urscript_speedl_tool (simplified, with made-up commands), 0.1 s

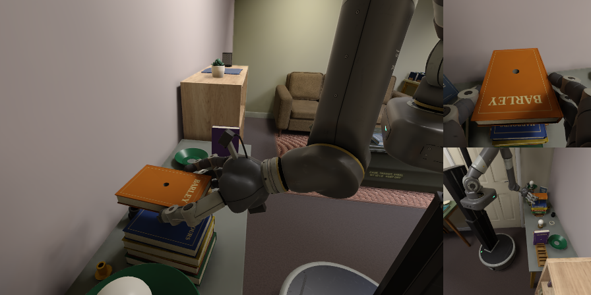R -68 289 342, -86 45 26, 32 6 95, 104, tips 0 -65 176, 30 59 178, 0 62 178, -30 94 177. Base. Camera 510, 1 46 89, 100 -2 0

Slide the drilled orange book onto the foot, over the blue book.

speedl(in_tool([-0.022, 0.001, 0.022, 0.00, 0.00, 0.00]), a=5)
rq_move(105)
set_thumb([0.000, 0.000, 0.000])
set_index([0.000, 0.000, 0.000])
set_middle([0.000, 0.000, 0.000])
set_ring([0.000, 0.000, 0.000])
set_base([0.000, 0.000, 0.00])
